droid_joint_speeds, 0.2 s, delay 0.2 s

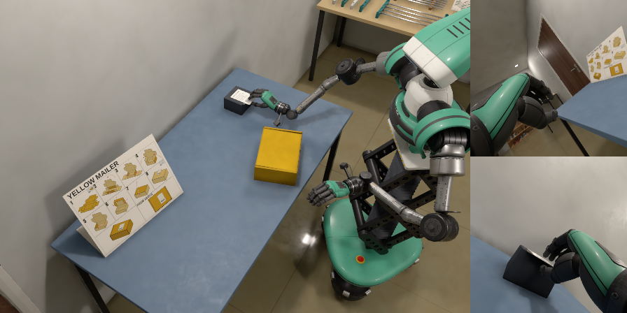R joints 51 40 -89 54 -47 -69 140, 642 -441 78, 74 -48 -47, 39 -26 88, 16, tips 15 31 125, 21 62 125, 4 62 125, -13 62 122, -27 65 110. L joints 9 55 -57 125 -60 -83 102, 439 245 160, 76 30 -57, -53 -21 -82, 22, tips 15 -29 124, 21 -65 125, 4 -65 125, -12 -66 122, -28 -67 109. Torso joints 317. Base. Camera 755 1195 1462, -1 -67 -74, -100 1 0

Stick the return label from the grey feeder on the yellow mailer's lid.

[0.00, 0.00, 0.00, 0.00, 0.00, 0.00, 0.00, 0.99, 0.000, 0.015, 0.000, 0.000, -0.016, 0.001, 0.000, -0.016, 0.001, 0.000, -0.020, -0.004, 0.000, -0.021, 0.000, 0.00, 0.00, 0.00, 0.00, 0.00, 0.00, 0.00, 0.77, 0.000, 0.000, 0.000, 0.000, 0.000, 0.000, 0.000, 0.000, 0.000, 0.000, 0.000, 0.000, 0.000, 0.000, 0.000, 0.000, 0.000, 0.000, 0.00]
